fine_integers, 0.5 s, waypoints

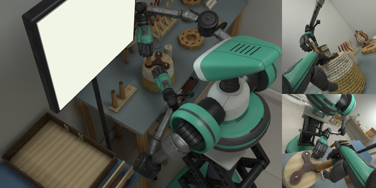R 538 -80 246, 0 1 -100, -79 61 0, 36, tips 15 21 124, 21 73 125, 4 72 125, -12 73 122, -28 74 110. L 443 -78 115, 64 -41 -65, -59 28 -76, 78, tips 15 0 124, 22 -93 126, 4 -93 125, -13 -94 122, -28 -95 107. Base. Camera -351 832 1506, 45 -43 -78, -72 -69 -4
53812,-7953,24594,-13866,28167,85,3647,1480,2098,12388,2139,7254,12498,384,7236,12493,-1241,7284,12168,-2781,7449,10961,44278,-7815,11529,-13222,21956,-10596,7783,1517,-31,12411,2158,-9318,12593,384,-9311,12508,-1286,-9398,12155,-2799,-9538,10679,0,0,0

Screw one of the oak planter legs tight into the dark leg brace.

53737,-7775,24698,-17048,26392,6,3639,1492,2084,12373,2137,7262,12496,387,7313,12485,-1239,7256,12165,-2778,7469,10961,44242,-7796,10929,-13317,22143,-10461,6265,1523,17,12470,2069,-9223,12594,484,-8106,12509,-1289,-9377,12156,-2801,-9535,10681,3,-2,0
